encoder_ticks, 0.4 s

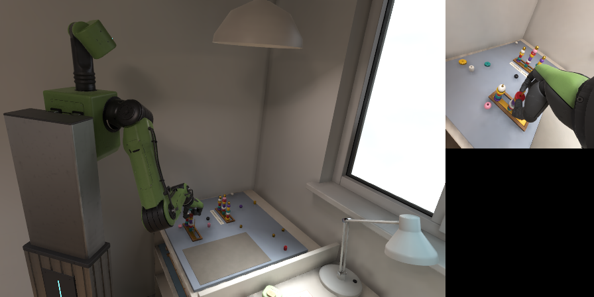R joints -31 27 115 -51 55, 326 -293 865, 8 15 -99, 86 -52 -1, 9, tips 18 29 107, 18 62 109, 6 44 66, -11 41 59. Torso joints 854. Base. Camera -731 -674 1624, 92 22 -33, 25 -97 7
1697,2353,3358,1473,2677,9,18,29,107,18,62,109,6,44,66,-11,41,59,854,0,0,2048

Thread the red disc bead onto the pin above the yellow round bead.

1691,2369,3394,1441,2698,17,18,23,107,18,68,108,6,44,67,-10,41,59,854,0,0,2048
